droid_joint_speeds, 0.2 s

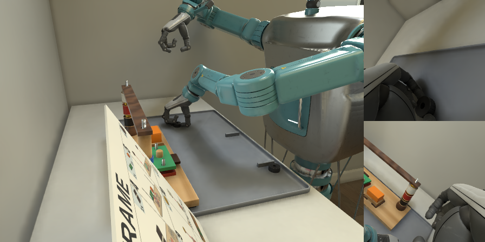R joints 132 65 -92 126 90 -72 60, 470 -201 265, -3 19 -98, 99 15 0, 20, tips 17 22 107, 17 72 107, 6 44 74. L joints 85 -7 -93 83 41 -68 62, 479 -174 2, 0 1 -100, -81 58 0, 16, tips 17 -24 106, 18 -66 108, 6 -44 74. Torso joints 212. Base. Camera 708 698 384, -26 -89 -37, -96 28 -1

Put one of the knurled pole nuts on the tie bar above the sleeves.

[0.00, 0.00, 0.00, 0.00, 0.00, 0.00, 0.00, 0.79, 0.000, 0.000, 0.000, 0.000, 0.000, 0.000, 0.000, 0.000, 0.000, 0.00, 0.00, 0.00, 0.00, 0.00, 0.00, 0.00, 0.85, 0.004, 0.011, 0.000, 0.003, -0.005, 0.001, 0.000, 0.000, 0.000, 0.000, 0.000, 0.000, 0.00]
